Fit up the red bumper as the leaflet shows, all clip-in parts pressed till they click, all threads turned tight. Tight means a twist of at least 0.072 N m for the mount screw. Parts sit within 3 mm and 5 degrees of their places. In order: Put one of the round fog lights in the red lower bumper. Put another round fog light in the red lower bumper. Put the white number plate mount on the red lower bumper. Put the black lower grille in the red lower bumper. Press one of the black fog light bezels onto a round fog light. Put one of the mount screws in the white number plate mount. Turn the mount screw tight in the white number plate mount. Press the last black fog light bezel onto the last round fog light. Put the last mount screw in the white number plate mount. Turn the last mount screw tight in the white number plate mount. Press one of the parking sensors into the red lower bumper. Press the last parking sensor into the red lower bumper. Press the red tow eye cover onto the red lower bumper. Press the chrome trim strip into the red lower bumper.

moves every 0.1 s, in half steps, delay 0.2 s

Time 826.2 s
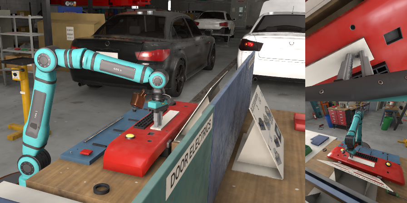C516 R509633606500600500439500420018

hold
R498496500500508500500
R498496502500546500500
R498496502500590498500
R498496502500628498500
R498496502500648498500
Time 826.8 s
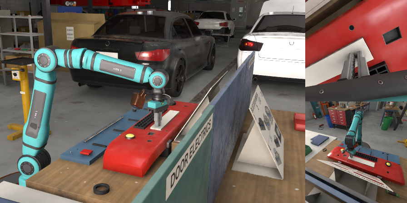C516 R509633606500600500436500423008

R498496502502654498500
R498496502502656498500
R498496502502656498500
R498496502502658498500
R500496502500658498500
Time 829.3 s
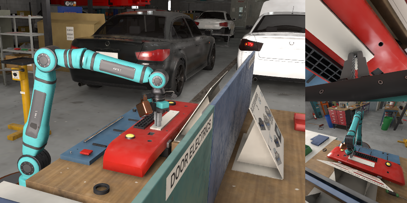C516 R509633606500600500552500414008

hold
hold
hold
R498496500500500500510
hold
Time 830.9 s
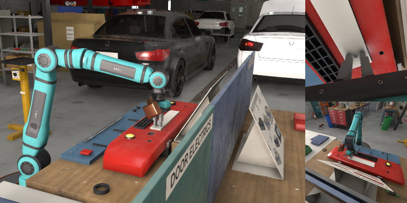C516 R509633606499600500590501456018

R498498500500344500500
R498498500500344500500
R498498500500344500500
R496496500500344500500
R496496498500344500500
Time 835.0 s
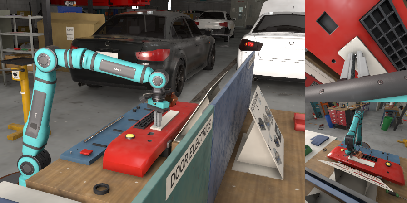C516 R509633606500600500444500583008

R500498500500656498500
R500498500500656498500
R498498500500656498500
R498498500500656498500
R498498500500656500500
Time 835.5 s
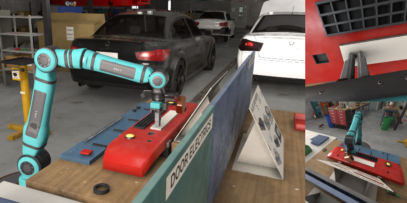C516 R509633606500600500542500591008

R498498500500656500500
R498498502500656500500
R498498502500656500500
R498498502500658500500
R498498500500658500500
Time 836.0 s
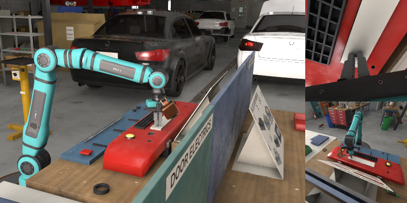C516 R509633606500600500599500511008

R498498500500658500500
R498498500500656502500
R498498500500648500500
R498498500502610500500
R498498500502566500500
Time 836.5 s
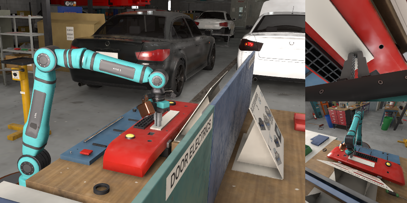C516 R509633606501600500560499420008

hold
hold
hold
hold
R498498500500500500510
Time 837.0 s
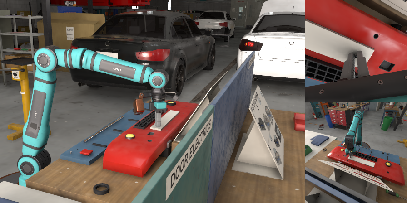C516 R509633606500600500526500403008

hold
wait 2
R498498500500494500500
R498498500500458500500
R496498500500414500500
R496498500500378500500
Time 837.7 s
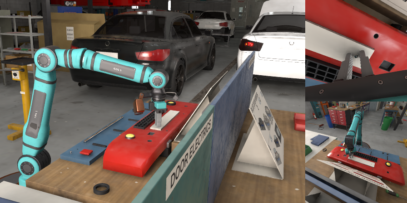C516 R509633606500600500526500403018

R496498500500360500500
R498498500500356500500
R498498500500354500500
R498498500500352500500
R498498500500352498500
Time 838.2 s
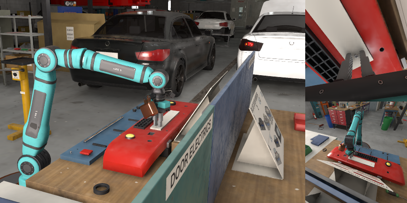C516 R509633606500600500582500443018

R498498500500352498500
R498498500500352498500
R498498500500352500500
R498498500500352500500
R498498500500352500500
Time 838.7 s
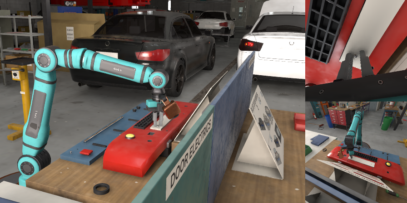C516 R509633606500600500593500536018

R498498500500354500500
R496498500500354500500
R496498500500352500500
R496498500500352500500
R498498500500352500500
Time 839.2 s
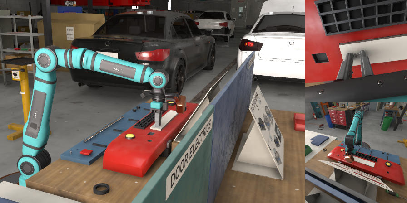C516 R509633606500600500522500598018

R498498500500352500500
R498498498500352500500
R498498498500352502500
R498498498500354502500
R498498500500354502500
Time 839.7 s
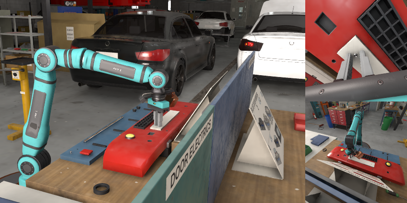C516 R509633606500600499431501573018

R498498500500352502500
R496498500500352500500
R498498498500352500500
R498498498500352500500
R498498498500360500500
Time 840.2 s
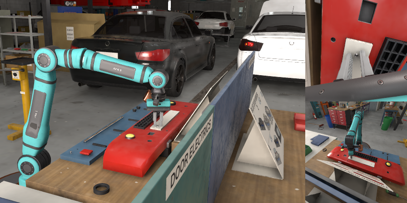C516 R509633606500600500401500484018

R498500500500396500500
hold
R498500500498474500482
hold
hold
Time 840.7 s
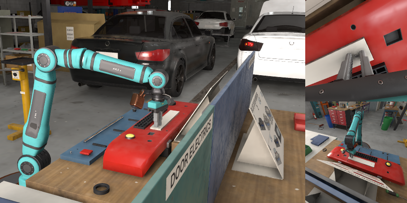C516 R509633606500600500444501417018

R500500500500500500500
R500500500500526500500
R500500500500570500500
R500500500500612500500
R498500500500640498500
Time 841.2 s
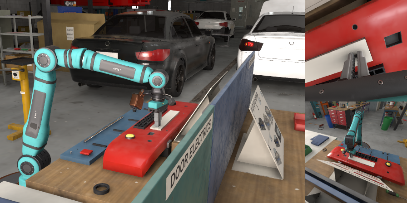C516 R509633606500600500446500416008

R498500502500652498500
R498500502500656498500
R498500502500656498500
R500500500502656498500
R500500500500658498500
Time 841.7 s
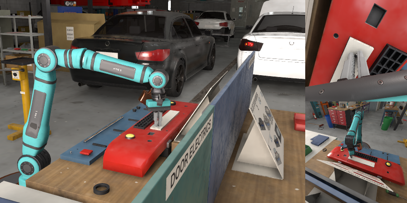C516 R509633606500600499402499483008

R498500498500658498500
R498500498500658498500
R498500498500656498500
R498500500500656498500
R498500500500656498500
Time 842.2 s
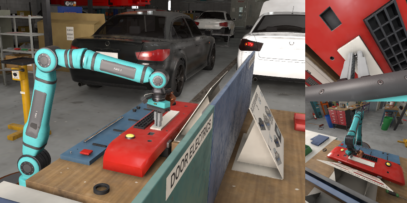C516 R509633606500600500434500575008

R496500500500658500500
R496500500500658500500
R496500500500658500500
R498500500500656500500
R498500502500656500500
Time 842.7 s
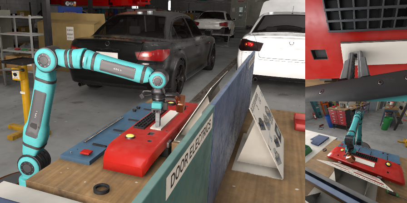C516 R509633606500600500531500595008

R498500502500656500500
R498500502500656500500
R498500502500656500500
R498500502500656500500
R498500502500656500500
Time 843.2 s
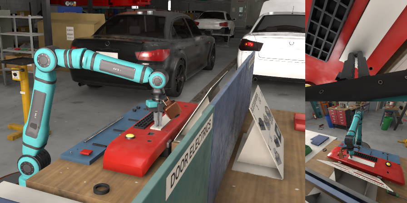C516 R509633606500600500597500523008

R498500500500656500500
R498500500500656500500
R498500500500632500500
R498500500500588500500
hold
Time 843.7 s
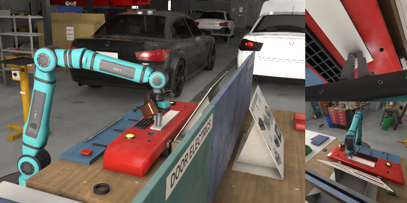C516 R509633606500600500570500429008

hold
R498500500502506500500
hold
hold
R498500500500500500500
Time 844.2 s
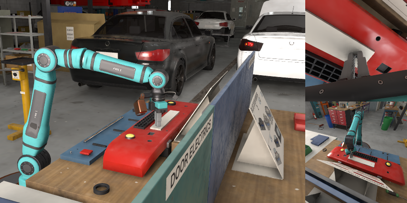C516 R509633606500600499538499408008

R498500500500500500514
hold
hold
hold
R498492502
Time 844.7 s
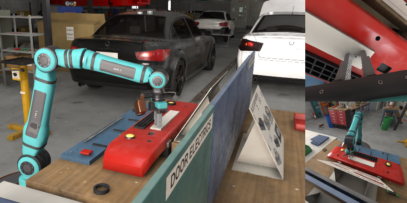C516 R509633606500600500537500407022

R498476502500498500500
R494464492500490500500
R487460476500476500500
R471466447500464500500
R454476413500458500500
R440482385500458498540
R433488367500458498540
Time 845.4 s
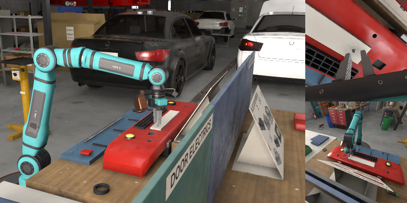C516 R508629603500600500546500411022

R429492360500458500540
R427494356498456500526
R427496356498454500500
R427498356498452500500
R427498356498450500500
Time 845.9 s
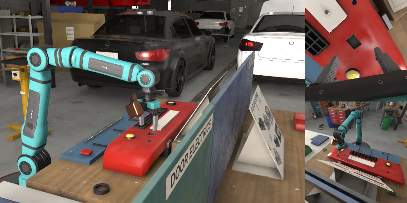C516 R496627580500600501569500428080

R427498356498450500500
R427498356498448500500
R427498356498450500500
R427498356498450500500
R427498356498450500500
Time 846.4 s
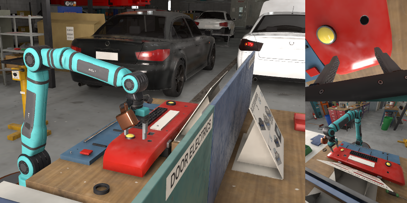C516 R482626552500600501589500454080

R427498356498450500500
R427500358498450500500
R429508360498450502500
R433520369498448502500
R439538383498446502500
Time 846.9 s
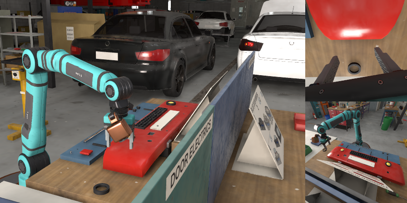C516 R469627525501600501599499485080

R448556401498446500500
R462572425498448500500
R473584449498452500500
R485580472498462500500
R490564486498474500500
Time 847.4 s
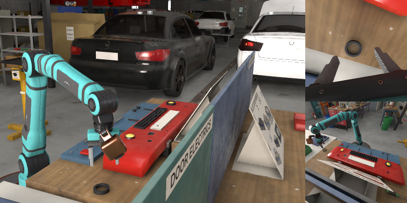C516 R457634503500600501598500520080

R496538496498484500500
R498518500
hold
hold
hold
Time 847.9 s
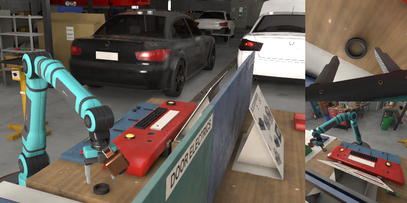C516 R455646499500600500593500538080

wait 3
R500498504
hold
hold
R498510504
R498524504
R500540504
R500546502
R500542502
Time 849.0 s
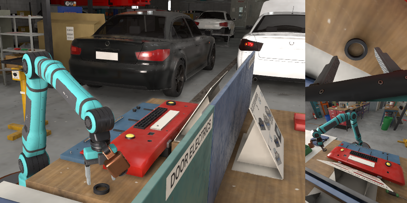C516 R455648499500600500592500538080

R500530502
R500518502
hold
hold
R498498502500500500460
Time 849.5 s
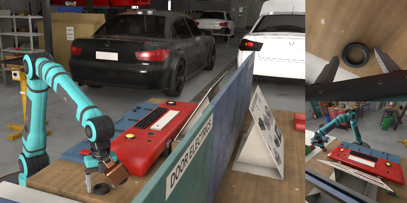C516 R456655499500600500592500538080

R498496502500500500460
R498496502500500500460
R500496502500500500490
R500496502500500500490
R500496502500500500490
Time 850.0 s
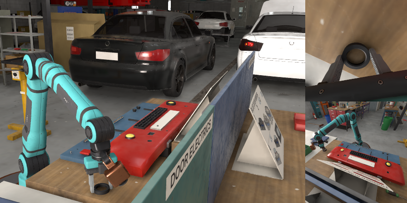C516 R456656499500600500592500538058

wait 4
R498480504
R498458504500496498500
R500424508500484498500
R502396512500472500500
R507380526500460500500
R511380544500452500500
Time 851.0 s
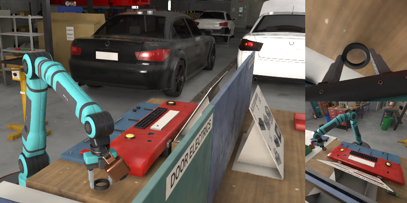C516 R456650500500600500591500542058

R517394566500448500500
R522412587500446500500
R530436609500446500500
R533456627500446500500
R537474641500448500500
